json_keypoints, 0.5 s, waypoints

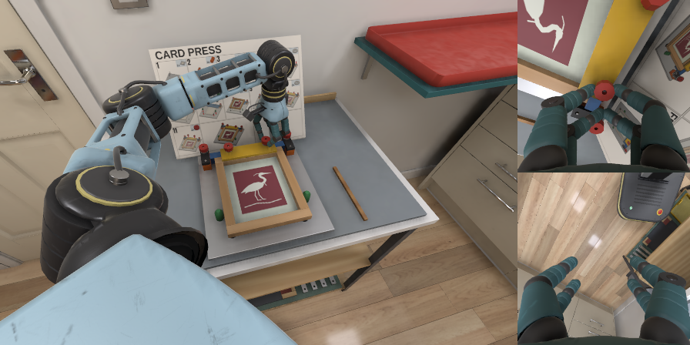R 336 -324 153, 0 0 -100, -13 99 0, 70, tips 19 -43 131, 19 43 131, -19 43 131, -19 -43 131. L 486 405 81, 0 0 -100, 8 100 0, 19, tips 19 19 130, 19 -17 130, -19 -6 127, -19 6 126. Base. Head 46 50. Camera 106 56 534, 44 47 -77, 72 -69 0
{"right": {"points": [336.3, -324.4, 272.7, 341.6, -368.7, 152.5, 330.1, -279.3, 152.9], "thumb": [18.6, -43.0, 131.3], "index": [18.6, 43.3, 131.0], "middle": [-18.6, 43.3, 131.0], "ring": [-18.6, -43.3, 131.0]}, "left": {"points": [486.0, 404.8, 201.2, 487.1, 425.0, 81.2, 484.0, 385.7, 81.1], "thumb": [19.1, 18.6, 130.4], "index": [18.6, -17.0, 130.5], "middle": [-18.6, -5.5, 126.7], "ring": [-18.6, 5.7, 126.5]}, "base": [0.0, 0.0, 0.000], "head": [0.811, 0.872]}

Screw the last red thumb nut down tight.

{"right": {"points": [336.2, -324.6, 272.7, 341.4, -368.6, 152.5, 330.0, -279.4, 153.0], "thumb": [18.6, -43.2, 131.3], "index": [18.6, 42.9, 130.7], "middle": [-18.6, 42.9, 130.7], "ring": [-18.6, -42.8, 130.7]}, "left": {"points": [470.7, 388.1, 201.4, 482.5, 390.1, 81.4, 459.2, 385.8, 81.4], "thumb": [18.1, -4.4, 119.4], "index": [18.6, 16.3, 112.4], "middle": [-18.6, 15.3, 113.9], "ring": [-18.6, -15.4, 113.5]}}
